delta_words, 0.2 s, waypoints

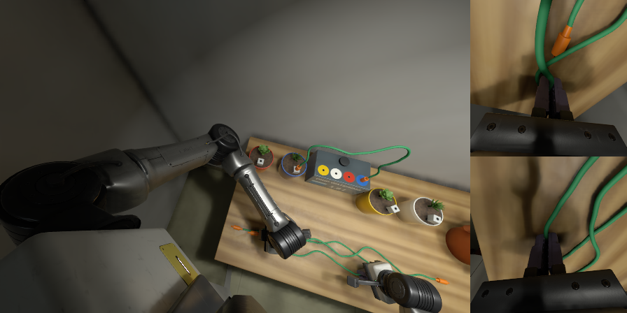R 443 710 -156, 0 100 0, -15 0 99, 5. L 116 691 -32, -12 99 1, -10 0 -99, 5. Head 45 69. Camera 730, 0 93 36, 100 0 0

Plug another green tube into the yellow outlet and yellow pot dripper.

R left 7 up 1 near 14 cw 3 close 5 L right 10 up 4 away 29 cw 6 close 5
